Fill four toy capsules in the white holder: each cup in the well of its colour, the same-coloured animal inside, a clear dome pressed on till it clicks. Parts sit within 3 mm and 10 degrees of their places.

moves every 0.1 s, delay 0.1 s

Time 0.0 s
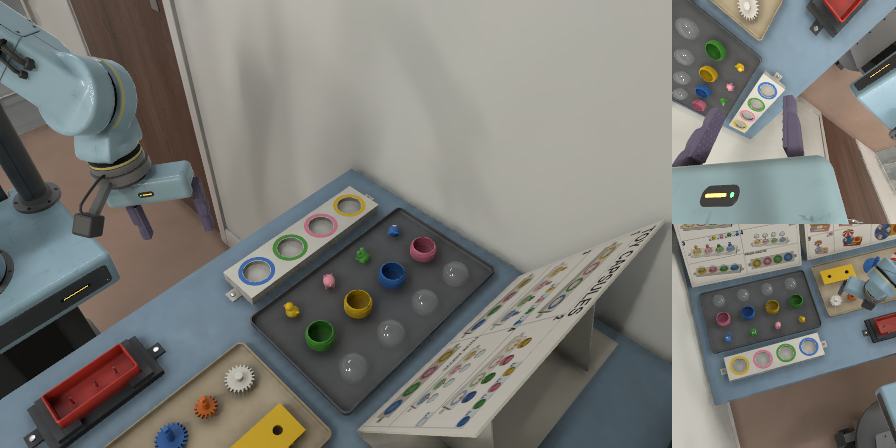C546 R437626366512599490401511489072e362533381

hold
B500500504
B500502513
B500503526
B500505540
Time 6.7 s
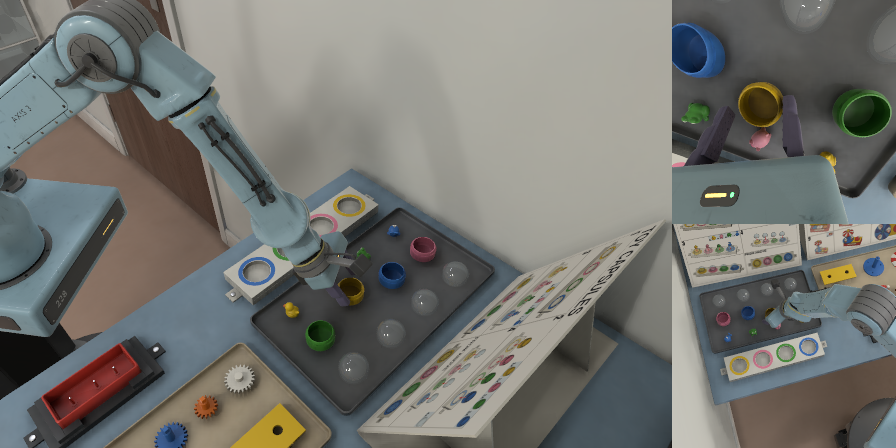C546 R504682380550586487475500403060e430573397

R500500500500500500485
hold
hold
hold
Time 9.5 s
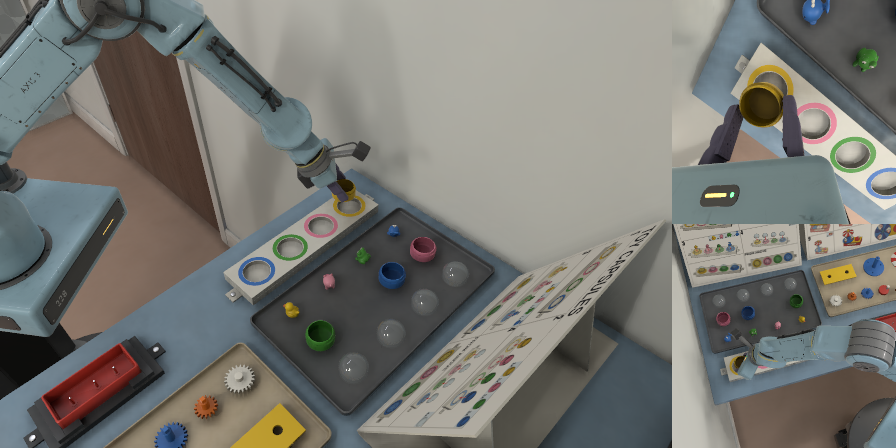C546 R503671435551586505509500400048e423568420

R509520500
R503517500
R499513500
R499509500500499500510
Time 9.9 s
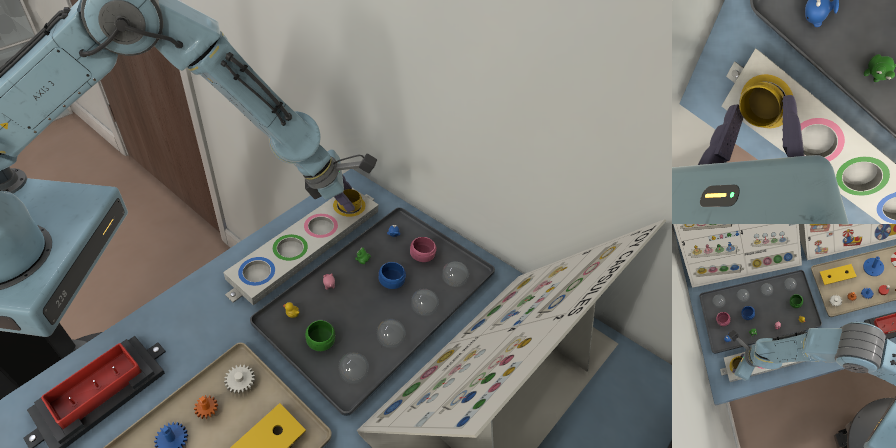C546 R506679435551586505509500400048e427573422

R500504500500500500509
hold
hold
hold
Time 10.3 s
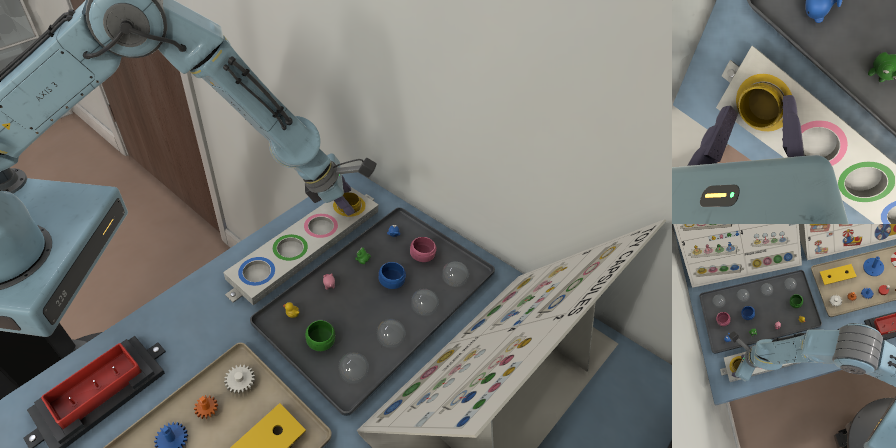C546 R506680435551586505509500400057e428574422

R500499499
R500497499
hold
hold
hold
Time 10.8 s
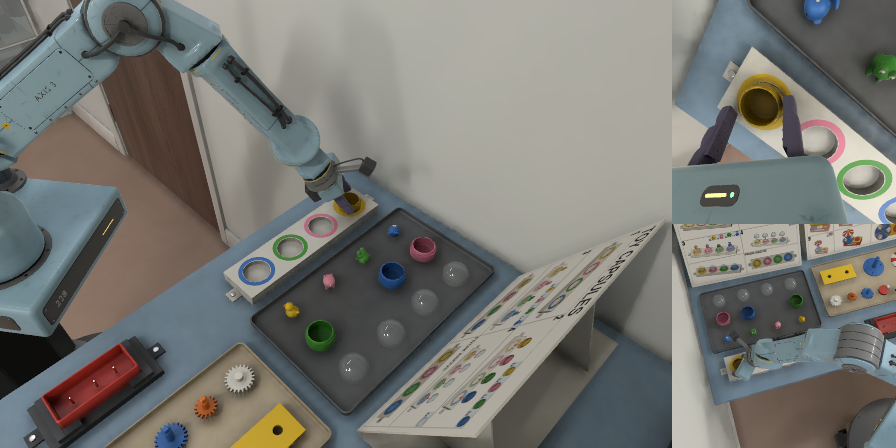C546 R506679434551586505509500400057e427574422

R500491499500500500503
R501479499
R505463495
R510455491500501499500
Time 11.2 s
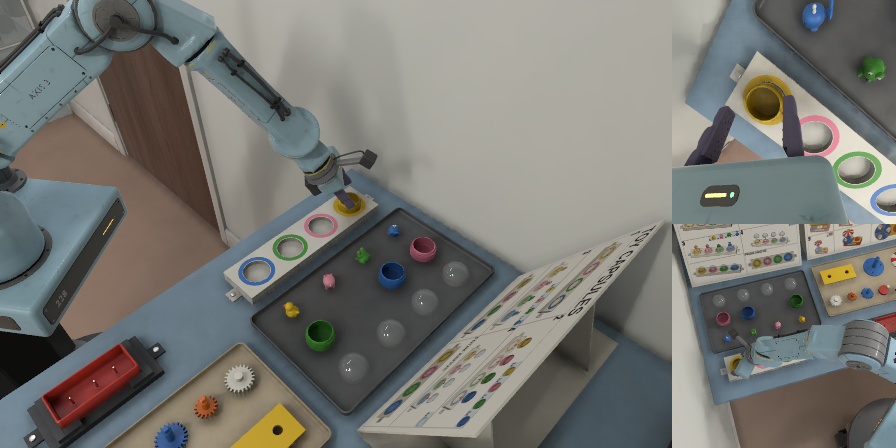C546 R507671434551586505509500400060e425569418

R521458481500504499500e494488479
R530471474500505499500e505502477
R538490467500506499500e516515474
R540505464500507499500
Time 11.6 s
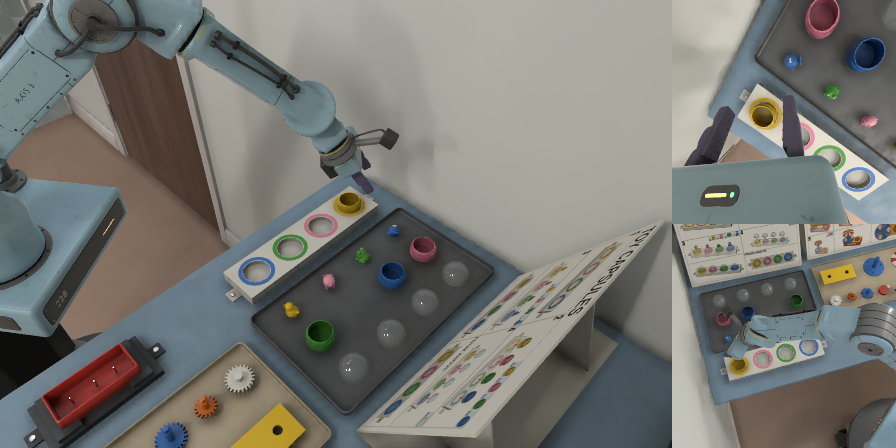C546 R519658423552585501502500400060e426568407

R539517466500507499500
R537524468500506498500
R534530470500505498500
R530534473500505499500
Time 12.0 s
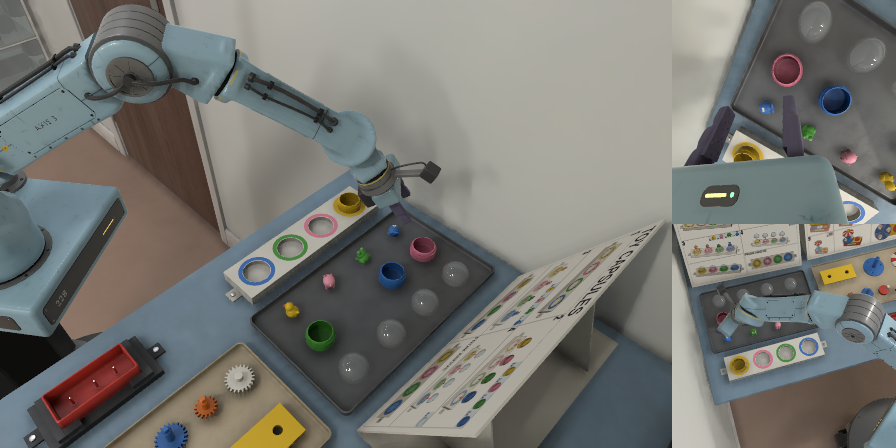C546 R535667409554584496492500400060e437584400

R518525484499503499500
R506512495
R500502501
hold
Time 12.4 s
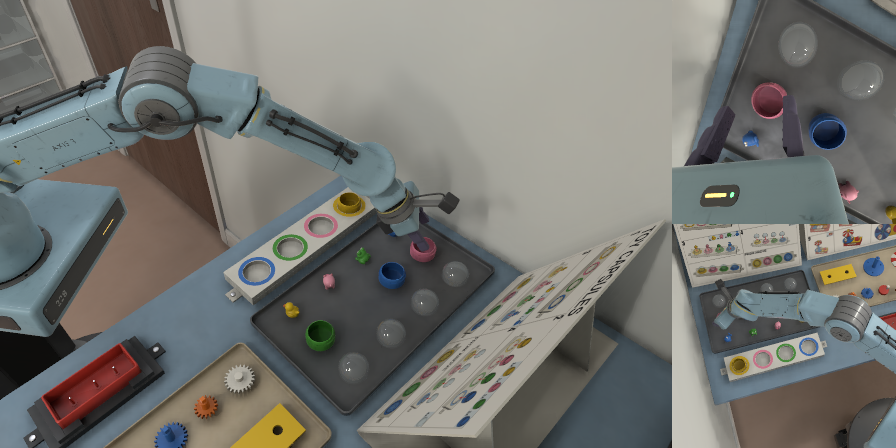C546 R540674405554584494489500401060e441592399

hold
hold
hold
R500513499
R501523499
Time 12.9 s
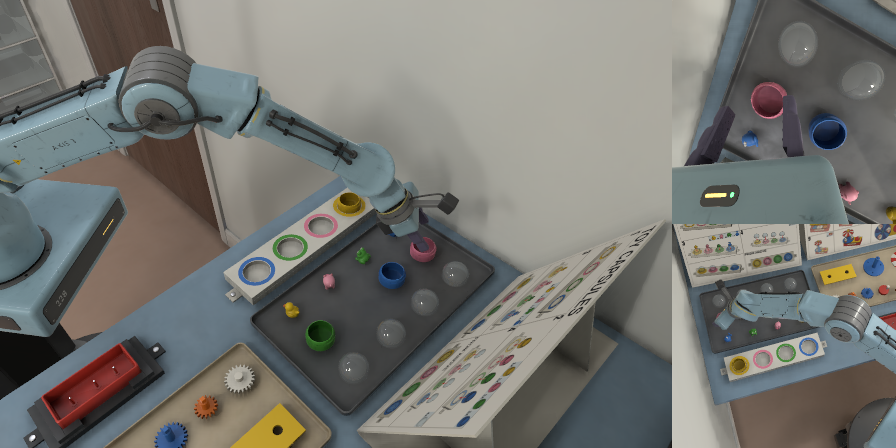C546 R540674405554584494489500401060e441593399

R501520499
R500509500
hold
hold
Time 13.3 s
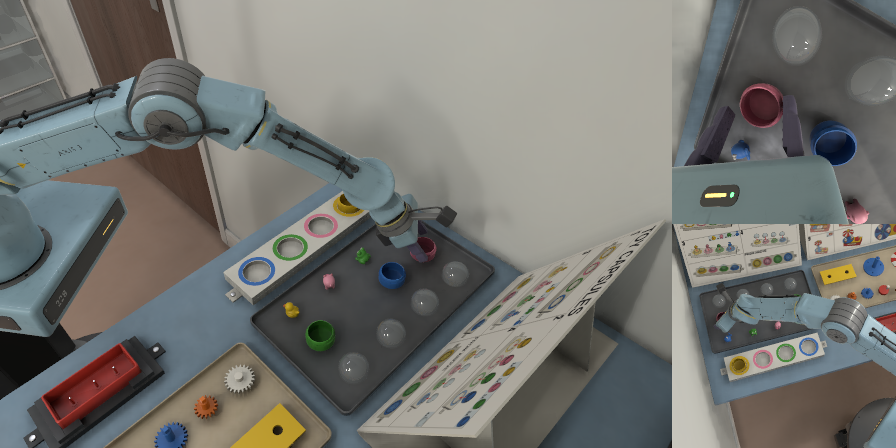C546 R540681404554584494489500401060e443597400

R500500500
R500500500500500500485
hold
hold
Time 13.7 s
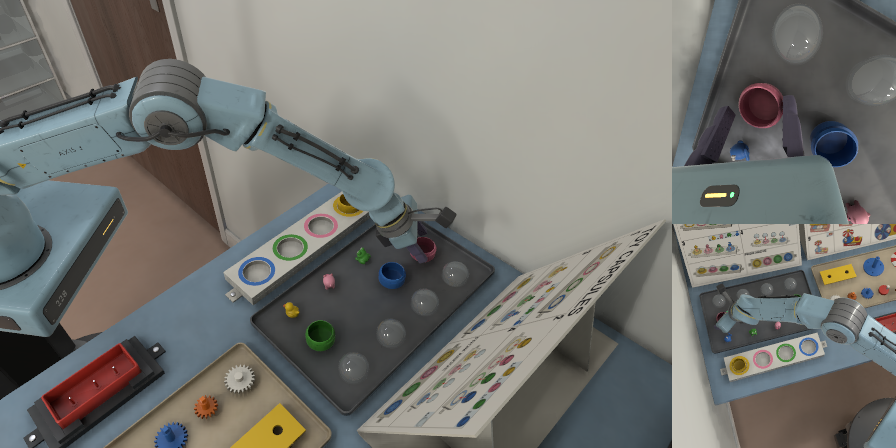C546 R540682404554584494489500401053e443597400

hold
R500500500500500500495
hold
hold
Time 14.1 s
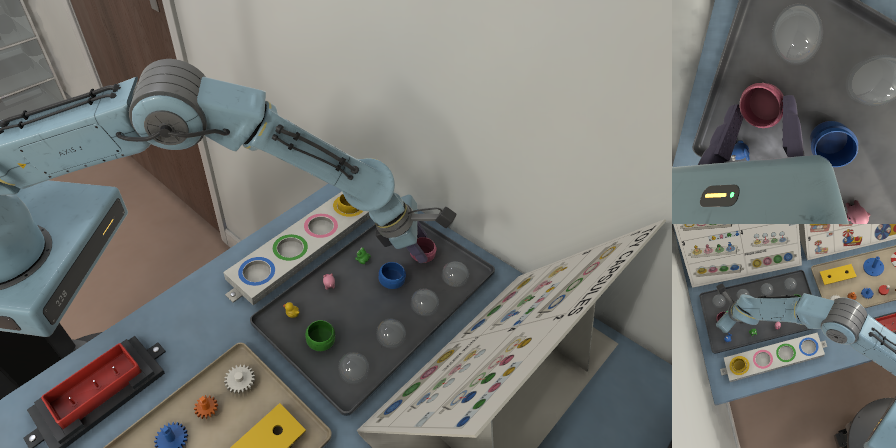C546 R540681404554584494489500401048e443597400

hold
R495489502
R488479504500499500500
R472477508500498500500
R457484513500497500500
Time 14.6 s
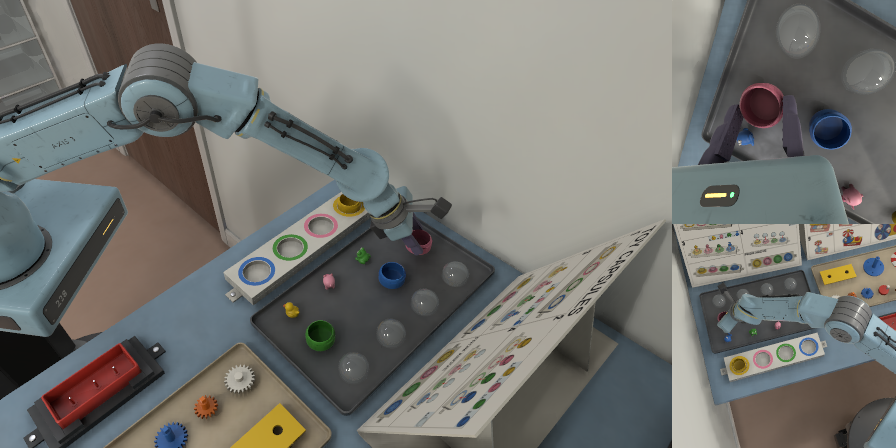C546 R534675406554584495491500400048e438587401

R448488516500497500500
R447492516500497501500
R447495516500497501500
R446496517500496500500
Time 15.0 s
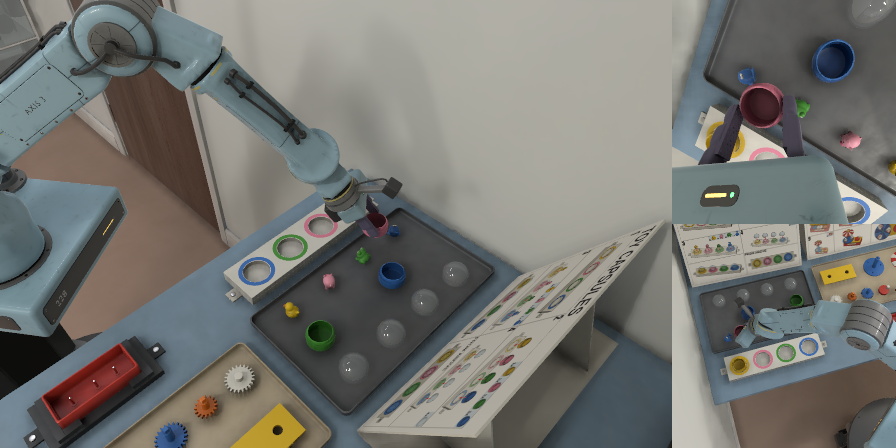C546 R511671413555584498496500400048e427569410

R447499516500496500500
R449502515500497501500
R462503512500498501500
R478504507500499500500
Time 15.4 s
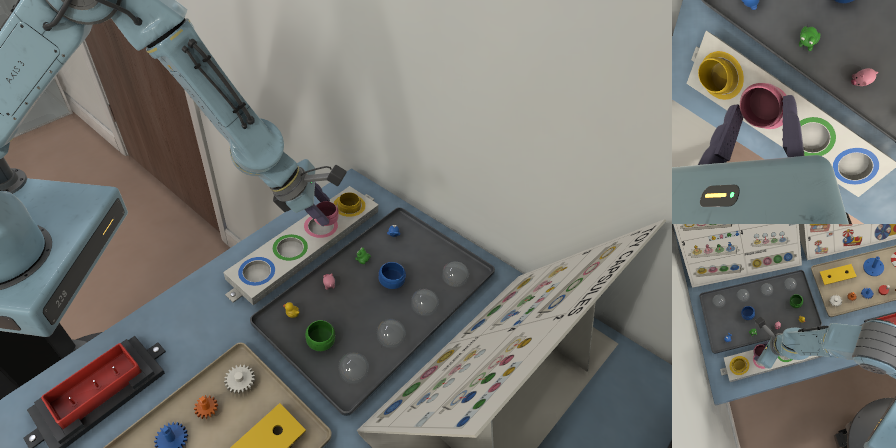C546 R490671419555584501501500400048e416561423

R491504503
hold
hold
hold
R500500500
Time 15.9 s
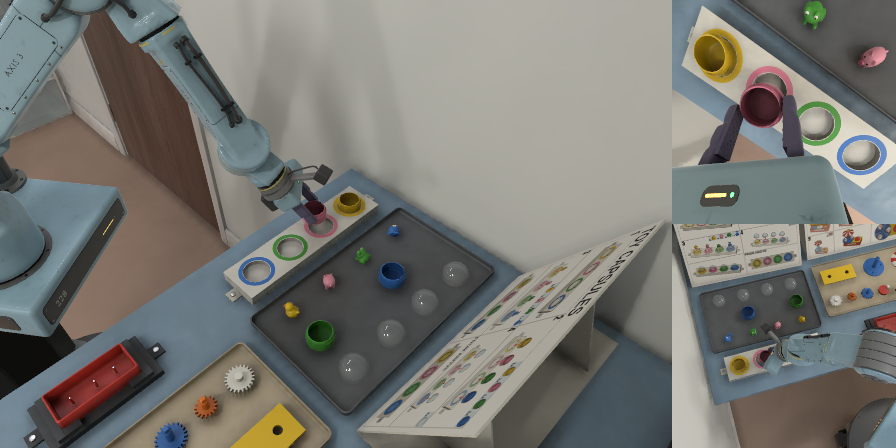C546 R488672420555584501502500400048e415561425

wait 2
R506504500
R511509500
R509515500
R503516500
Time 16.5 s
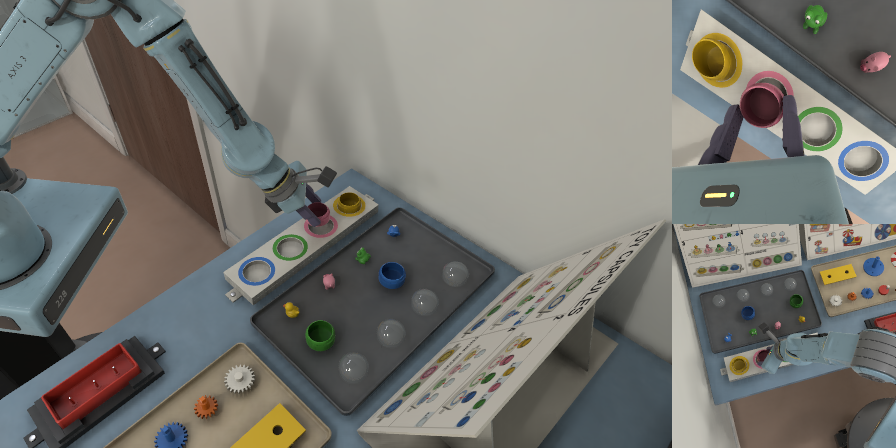C546 R491675420554584501501500400048e419565425

R501513501
R500508500500500500510
R500504500500500500509
hold
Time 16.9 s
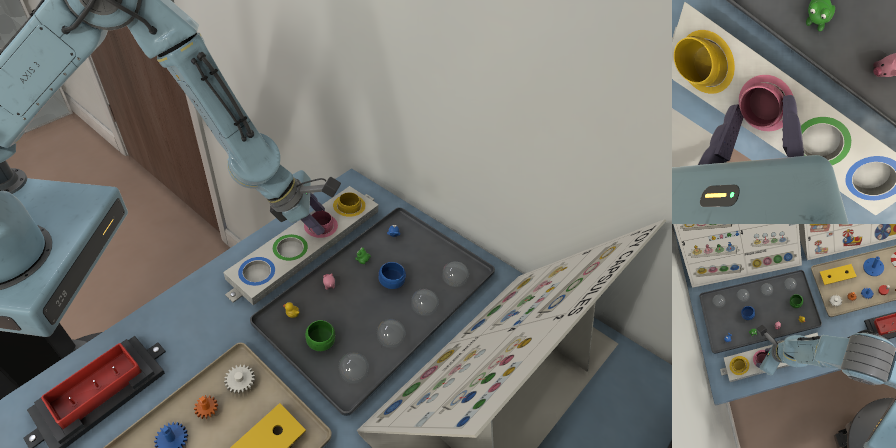C546 R491680420554584501502500400054e421568427

hold
hold
R500499499
R500497498
hold
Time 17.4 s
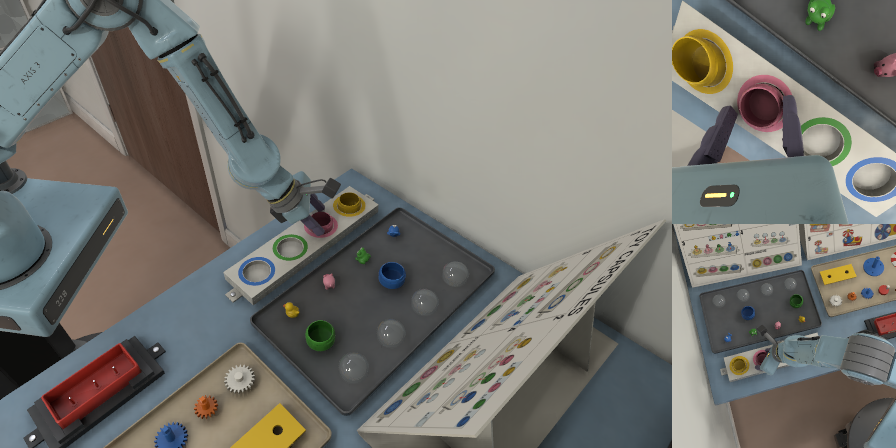C546 R491679420555584501502500400057e421567427

hold
hold
R500487499500500500503
R500473497
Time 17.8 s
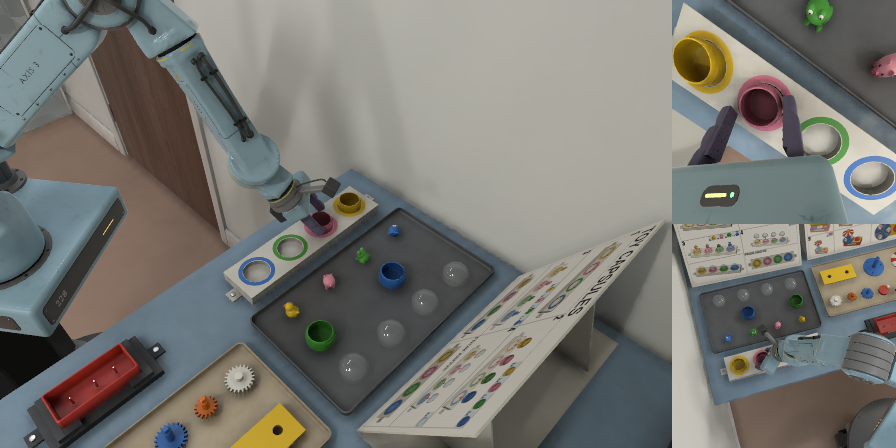C546 R491677419554584501502500400058e419566426

R499460490500502500500
R499455481500504501500
R499460468500507501500
R500472456500509501500
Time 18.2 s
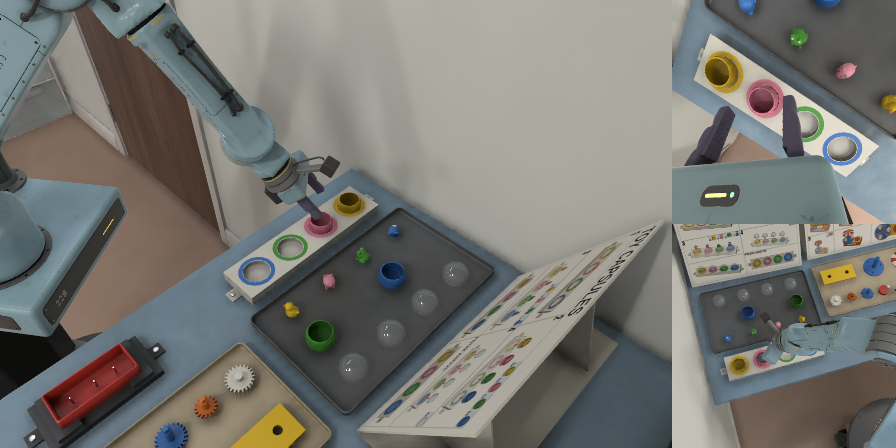C546 R491659411554584497496500400060e411554413

R500487450500510502500
R499497445501510502500
R499506446501510501500
R499512447500510501500
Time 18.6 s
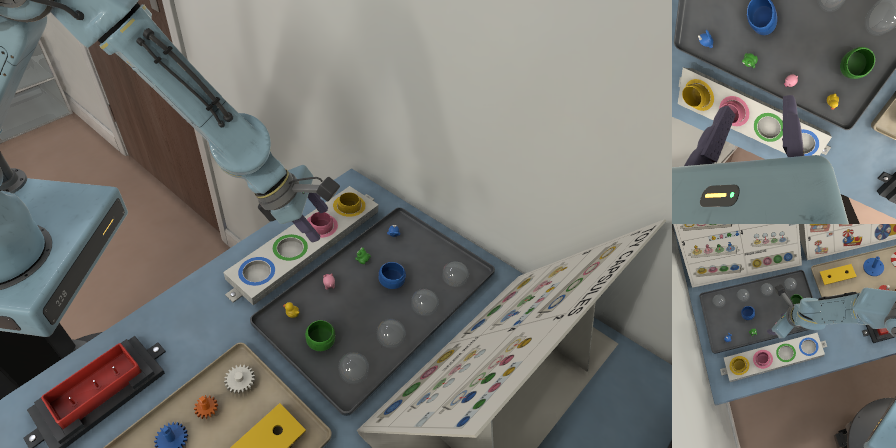C546 R491657388551585490481500402060e411552398

R499518448500511501500
R499521448500510501500
R499525451500509501500
R498527455500509501500
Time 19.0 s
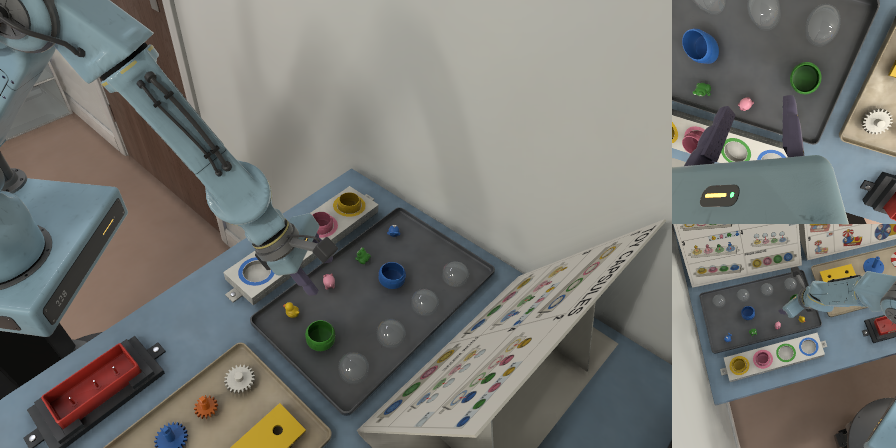C546 R491666366548586483466500406060e417558388

R499524470500506501500
R500518485500503500500
R500509496
hold
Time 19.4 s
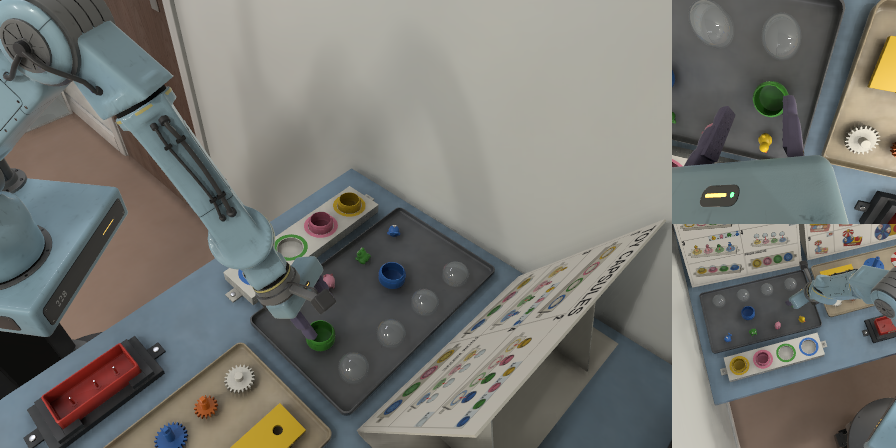C546 R491674357546586480461500408060e422564385

hold
hold
hold
R499513499
R499524499
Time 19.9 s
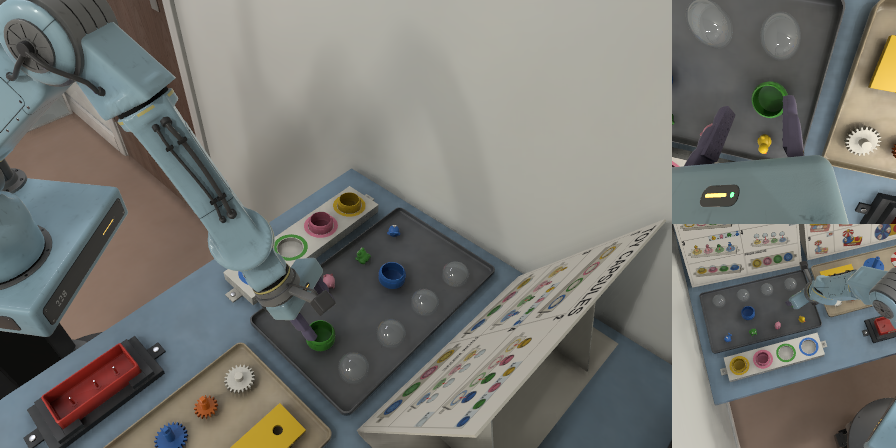C546 R491676357547586480461500408060e424565386

R499521499
R500510500
R500503500
hold
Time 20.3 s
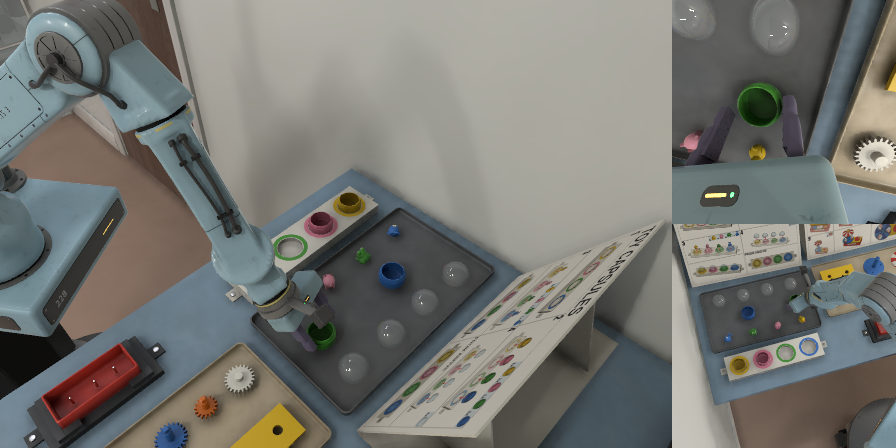C546 R491682357546586480461500408060e427570388

hold
R499500500500500500485
R500500500
hold
hold
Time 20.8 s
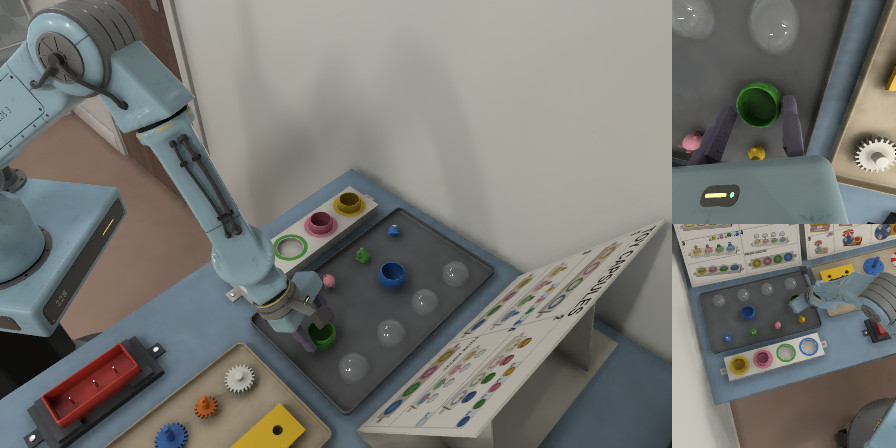C546 R490682357546586480461500408049e427570388

R500500500500500500494
hold
hold
hold
R499489503
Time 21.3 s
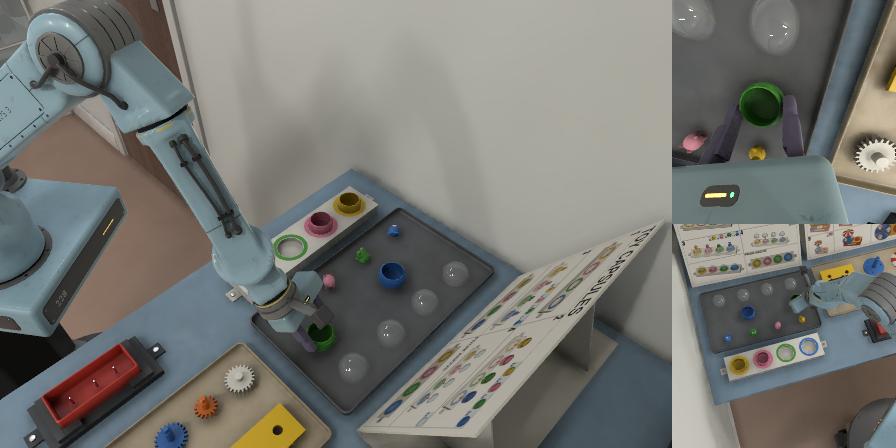C546 R490682357546586480461500408048e427570388

R497479508500498500500
R491476524500495500500
R486480540500492501500
R484485550500491501500e483481529
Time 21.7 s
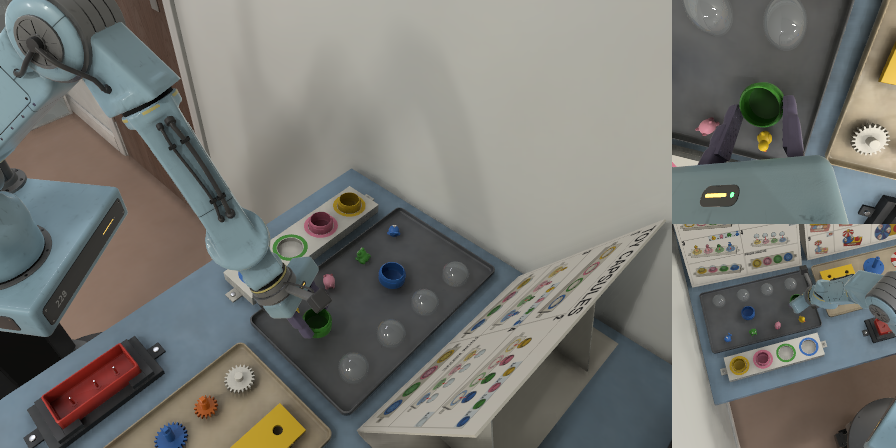C546 R488674364547586483466500406048e420561393

R482490552500490500500e485484532
R482495552500490500500
R482498553500490500500
R483501551500490500500
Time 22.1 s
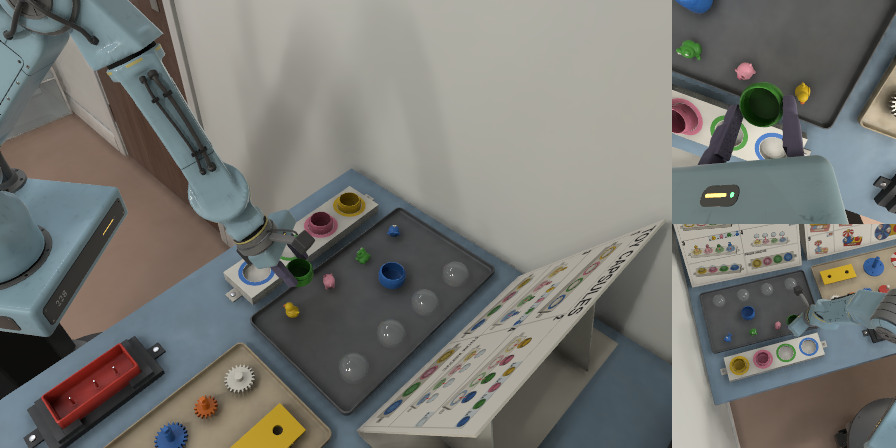C546 R480670387549586490480500402048e414555408

R483503549500490500500
R488504534500493500500
R494505518
R498504507500499500500
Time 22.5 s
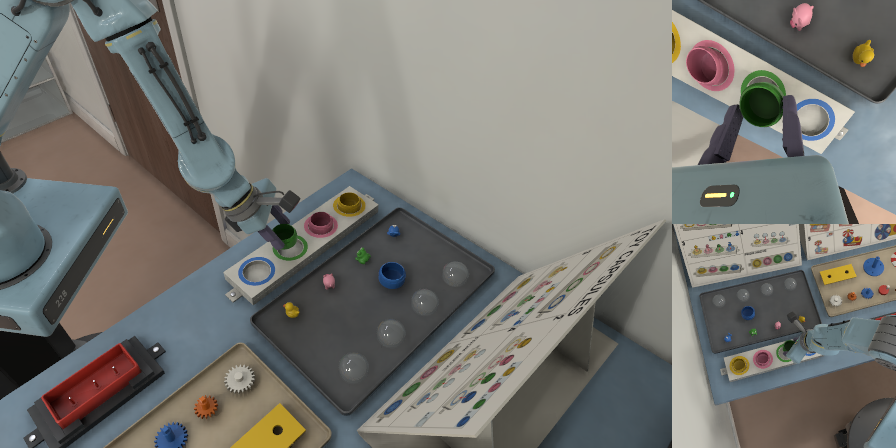C546 R473671404550586496492500400048e411555419

hold
hold
hold
hold
R506504499
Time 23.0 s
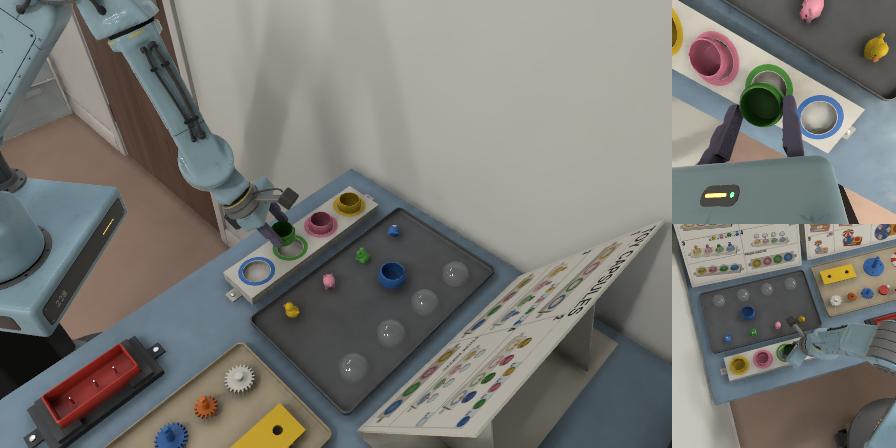C546 R473672405550586496492500400048e411556420

R511509499
R509515499
R503516500
R500512500
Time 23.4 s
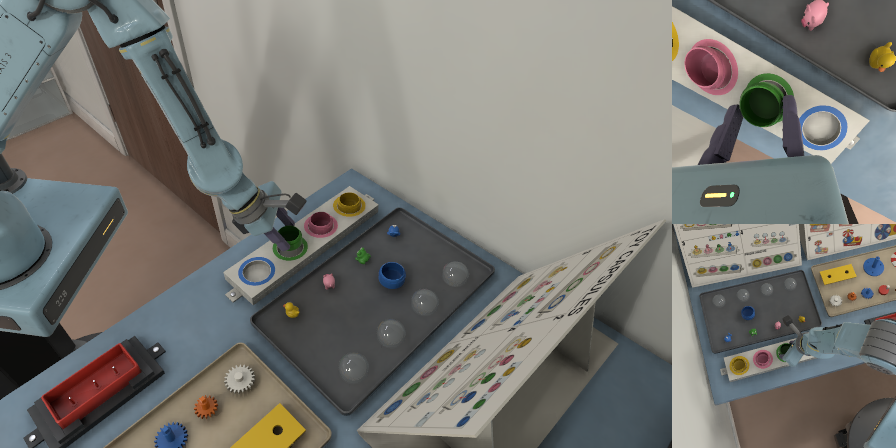C546 R476677405550586496492500400048e416560421

R500508500500499500510
R500504500500499500509
hold
hold
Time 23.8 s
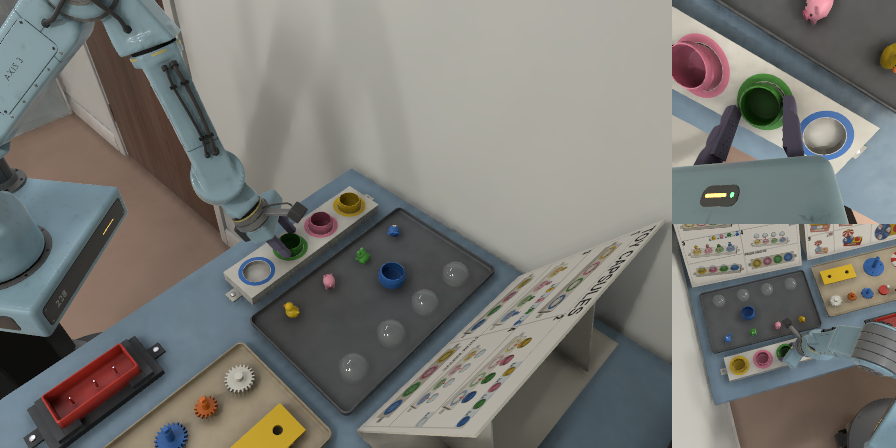C546 R476680405550586496493500400057e418562422

hold
R500499499
R500497498
hold
hold
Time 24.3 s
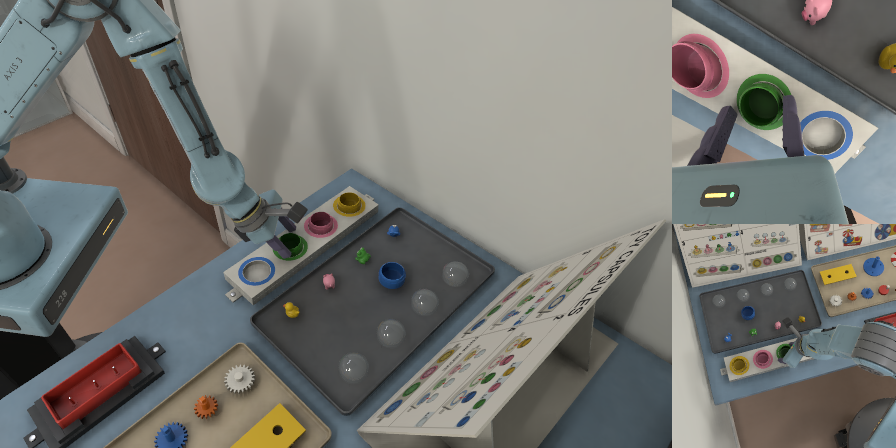C546 R476679405550586496493500400057e417562421

hold
R500488500500500500503
R502473499
R508459497500501500500
